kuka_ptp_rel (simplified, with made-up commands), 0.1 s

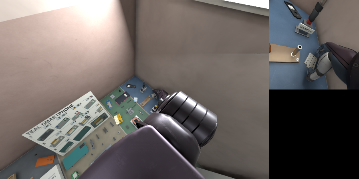R joints 0 21 45 46 45 -30 -43, 294 -514 11, 0 1 -100, 84 -53 0, 34, tips 13 7 92, 13 71 93, 5 36 62, -8 34 56, -18 33 50. Torso joints 912. Base. Camera 100 -52 818, 40 -38 -84, -69 -72 0

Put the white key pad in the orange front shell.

PTP_REL {A1 0.47, A2 0.40, A3 -0.21, A4 -1.66, A5 1.52, A6 0.74, A7 -1.70}
GRIP(33.9)
